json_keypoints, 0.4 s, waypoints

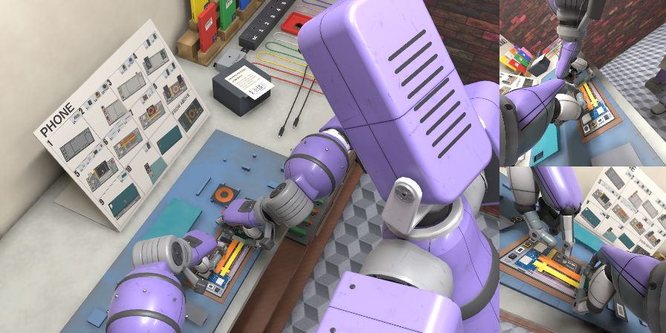R 404 -68 16, 0 2 -100, 100 -6 0, 17, tips 17 24 107, 17 68 108, 7 44 63, -10 42 56. L 424 51 47, 0 4 -100, 0 100 4, 0, tips 33 -78 94, 28 -110 122, 5 -40 64, -10 -38 59. Base. Camera 86 478 1057, 30 -55 -78, -88 -47 0
{"right": {"points": [403.9, -70.1, 136.2, 385.2, -66.9, 16.2, 422.6, -69.1, 16.2], "thumb": [17.0, 23.7, 107.0], "index": [17.2, 68.3, 107.9], "middle": [6.6, 44.2, 63.1], "ring": [-9.9, 42.2, 56.2]}, "left": {"points": [424.3, 46.9, 167.3, 424.3, 61.4, 47.8, 424.4, 41.4, 47.1], "thumb": [32.8, -77.8, 94.3], "index": [28.4, -109.6, 121.7], "middle": [5.3, -40.5, 63.5], "ring": [-9.8, -37.6, 59.1]}, "base": [0.0, 0.0, 0.000]}

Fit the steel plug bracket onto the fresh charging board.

{"right": {"points": [403.8, -68.7, 135.4, 383.9, -67.0, 15.4, 423.6, -69.5, 15.3], "thumb": [17.1, 21.7, 107.0], "index": [17.4, 70.4, 108.0], "middle": [6.6, 44.2, 63.0], "ring": [-9.8, 41.4, 56.6]}, "left": {"points": [424.2, 47.3, 166.6, 424.1, 61.2, 47.0, 424.2, 41.2, 46.4], "thumb": [32.8, -78.4, 93.9], "index": [28.1, -108.8, 121.7], "ring": [-9.9, -37.6, 59.0]}, "base": [0.0, 0.1, -0.001]}
